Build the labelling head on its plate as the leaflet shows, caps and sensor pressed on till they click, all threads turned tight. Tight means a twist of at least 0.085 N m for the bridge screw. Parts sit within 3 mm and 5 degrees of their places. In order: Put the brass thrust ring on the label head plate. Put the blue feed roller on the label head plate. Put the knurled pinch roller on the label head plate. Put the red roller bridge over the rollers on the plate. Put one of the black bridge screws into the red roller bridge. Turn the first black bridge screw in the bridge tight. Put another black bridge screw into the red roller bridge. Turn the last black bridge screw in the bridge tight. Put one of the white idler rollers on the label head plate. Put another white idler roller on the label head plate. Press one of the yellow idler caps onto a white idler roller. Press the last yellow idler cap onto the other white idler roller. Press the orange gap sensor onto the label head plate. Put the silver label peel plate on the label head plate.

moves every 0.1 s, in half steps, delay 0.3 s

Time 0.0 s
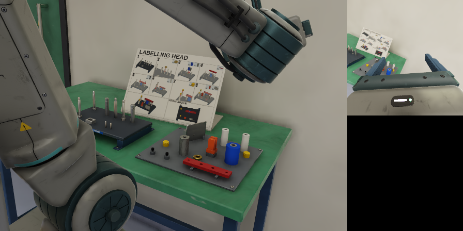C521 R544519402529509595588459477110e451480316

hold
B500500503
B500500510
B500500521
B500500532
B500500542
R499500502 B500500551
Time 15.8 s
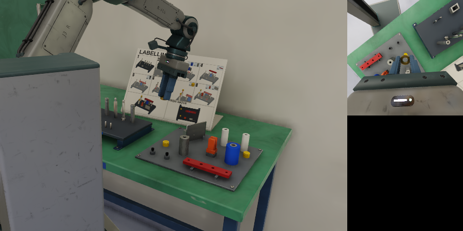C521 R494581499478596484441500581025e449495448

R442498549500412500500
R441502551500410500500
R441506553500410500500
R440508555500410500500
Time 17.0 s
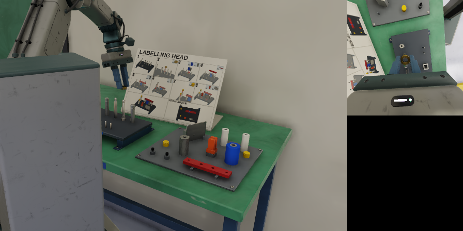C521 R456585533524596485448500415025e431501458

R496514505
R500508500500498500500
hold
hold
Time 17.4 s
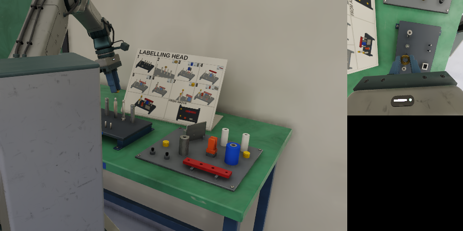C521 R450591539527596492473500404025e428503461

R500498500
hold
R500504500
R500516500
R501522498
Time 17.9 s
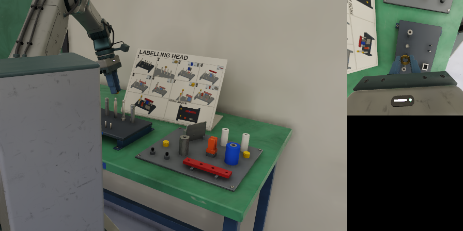C521 R450591539527596492473500404025e428503461

R500522500498500499500
R498518499
R498518499
R501522498
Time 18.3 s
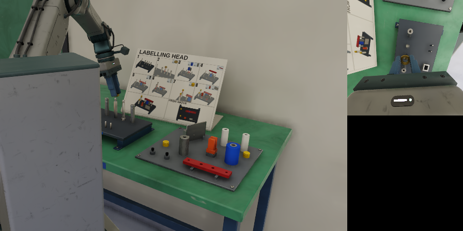C521 R450594539527596492473500404025e428504461

R501530498
R500542500
R499554502
R500560500
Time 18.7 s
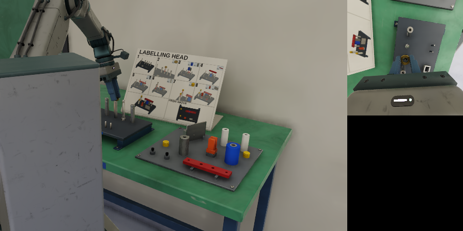C521 R450600538527596491473499404025e428506463

R500560500
R500550500
R500534500
R500518500
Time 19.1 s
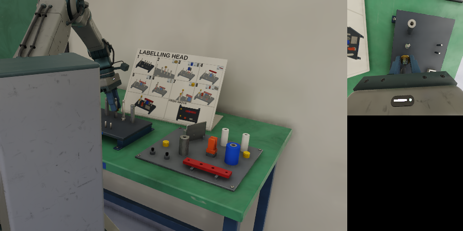C521 R450610538527596491473499404025e428510466

hold
R500502500
hold
hold
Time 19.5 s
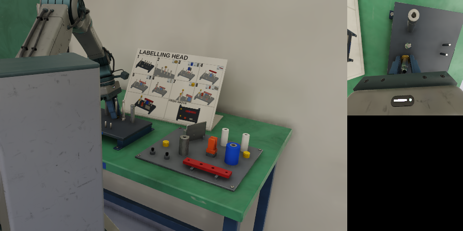C521 R450617538527596492473499404025e428513469

R500502500500500500510
R500502500500500500509
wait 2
R500490500
R500472500
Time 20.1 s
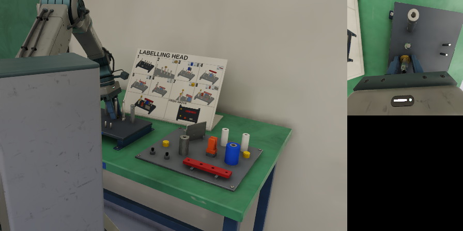C521 R450617538527596491473499404034e428513469

R503444499501496498500
R509416495501490498500
R523406486499486497500
R543406475500482496500
R563422464498480495500
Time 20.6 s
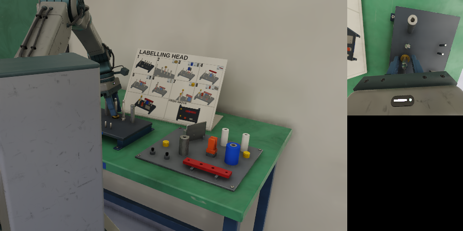C521 R450611538528596492474499403034e428510467

R578438455499478493500
R587456448499478493500
R593470444499476493500
R596480443499476493500
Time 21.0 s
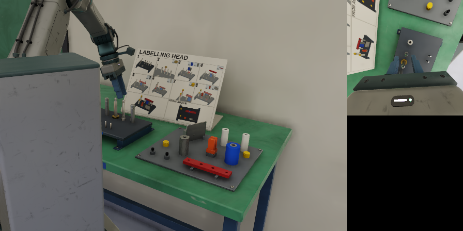C521 R460591532532595496488499401034e432497454

R596490443500476494500
R595496445500474494500
R596502443500474494500
R595508445501474492500
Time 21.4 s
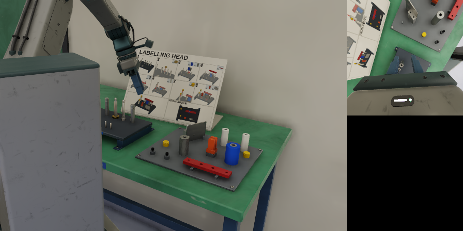C521 R480585521536593501506499400034e438489443

R595510445501474492500
R593514444500474494500
R595516445502474494500
R595520445503476493500
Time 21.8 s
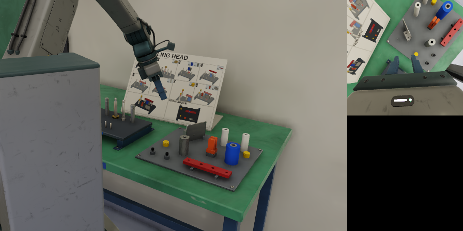C521 R497585510539592508522499403034e443486436

R593522444503476493500
R591526445502476494500
R592528446504476495500
R592530446504476495500
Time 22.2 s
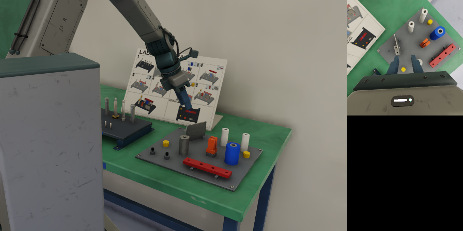C521 R520590497541589518542499409034e454485428

R590532447502478494500
R585534449502480494500e587528443
R575536456504482495500e586534434
R559530464503486497500e570532443
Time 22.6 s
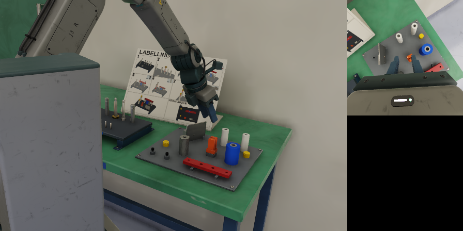C521 R539596486540587528557500418034e469488420

R535526478503492499500e545526465
R516516492e524514484
R506508496
hold
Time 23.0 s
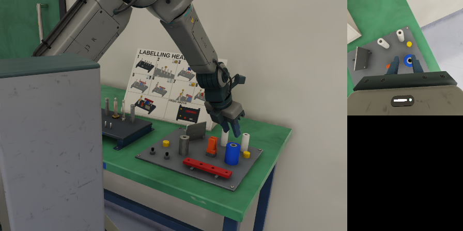C521 R552602478539586533566500425034e482494411

hold
hold
R500498500500500500528
hold
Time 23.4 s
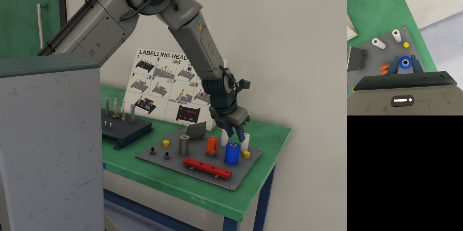C521 R554604477538586535567500426034e485496408

hold
hold
R500512500
R498530499
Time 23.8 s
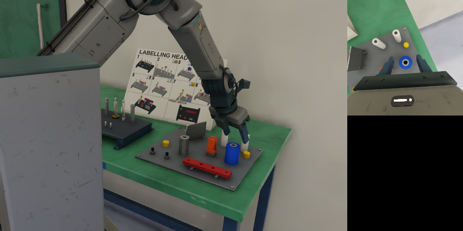C521 R554604477538586535567500426062e485495408

R497546501e518520514
R500556500e522524520
R498552499
R497536501
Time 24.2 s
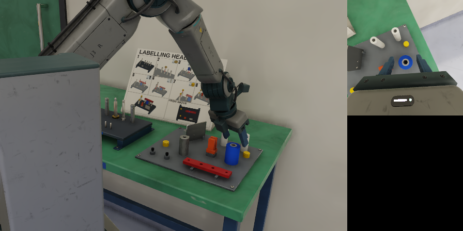C521 R554608477538586535567500426062e486496410

R500518500
R501508498
hold
hold
